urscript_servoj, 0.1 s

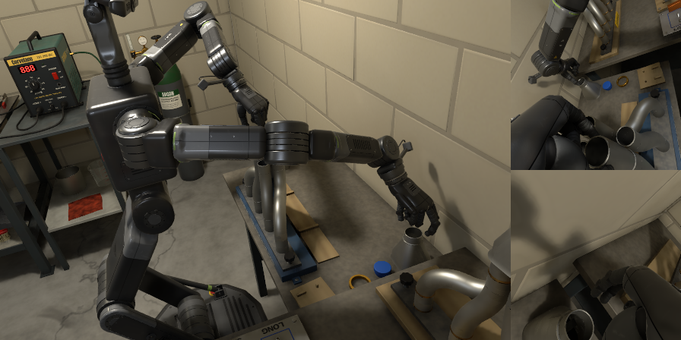R joints 88 29 -125 48 -107 63 -80, 633 -406 143, 0 0 -100, 40 -92 0, 65, tips 15 7 124, 24 87 125, 6 87 125, -10 40 66, -22 39 59. L joints 116 24 -103 125 80 -48 50, 320 -54 351, 0 1 -100, -50 87 0, 19, tips 16 -22 124, 14 -69 125, 7 -45 63, -10 -43 56, -22 -42 51. Torso joints 368. Base. Camera 69 -1062 876, 19 82 -53, 94 -31 -13
servoj([1.5423, 0.4986, -2.1731, 0.8398, -1.8733, 1.1066, -1.3923]) # right
rq_move(81) # right
set_thumb([0.015, 0.007, 0.124]) # right
set_index([0.024, 0.087, 0.125]) # right
set_middle([0.006, 0.087, 0.125]) # right
set_ring([-0.010, 0.040, 0.066]) # right
set_little([-0.022, 0.039, 0.059]) # right
servoj([2.0278, 0.4168, -1.8049, 2.1822, 1.3941, -0.8307, 0.8758]) # left
rq_move(203) # left
set_thumb([0.016, -0.022, 0.124]) # left
set_index([0.014, -0.069, 0.125]) # left
set_middle([0.007, -0.045, 0.063]) # left
set_ring([-0.010, -0.043, 0.056]) # left
set_little([-0.022, -0.042, 0.051]) # left
set_torso([0.368])
set_base([0.000, 0.000, 0.0000])

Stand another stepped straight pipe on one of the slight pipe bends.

servoj([1.5426, 0.4988, -2.1732, 0.8407, -1.8736, 1.1068, -1.3917]) # right
rq_move(80) # right
set_little([-0.021, 0.039, 0.059]) # right
servoj([2.0218, 0.4039, -1.8119, 2.1776, 1.3751, -0.8345, 0.8853]) # left
rq_move(243) # left
set_thumb([0.017, -0.043, 0.119]) # left
set_index([0.017, -0.050, 0.120]) # left
set_middle([0.007, -0.044, 0.064]) # left
set_little([-0.021, -0.042, 0.051]) # left
set_base([0.000, 0.000, 0.0001])
